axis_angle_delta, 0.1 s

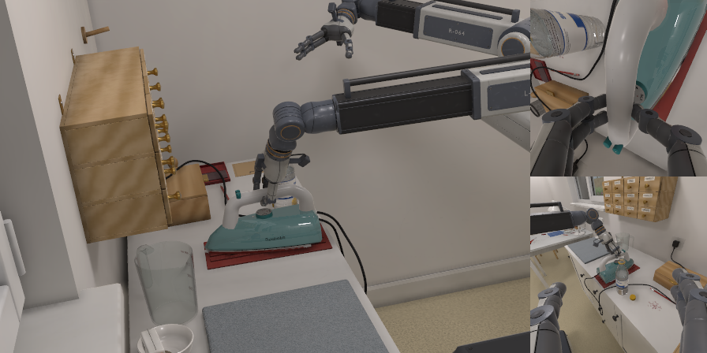R 525 -395 359, 59 74 -34, 79 -62 1, 126, tips 0 -75 146, 12 74 147, -12 74 147. L 784 -38 141, 24 -47 -85, 4 88 -47, 23, tips 0 22 145, 12 -18 146, -12 -18 146. Camera 988 1544 867, -12 -91 -39, -98 18 -11

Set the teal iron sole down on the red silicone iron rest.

right position: 0.0 0.0 0.0; rotation: -0.52 -0.85 0.13 0.1
left position: -0.1 0.1 0.0; rotation: -0.11 0.99 0.05 0.1; gripper: 0.8; thumb: 0.0 -3.3 -1.7; index: 0.0 2.5 -1.2; middle: 0.0 2.5 -1.2
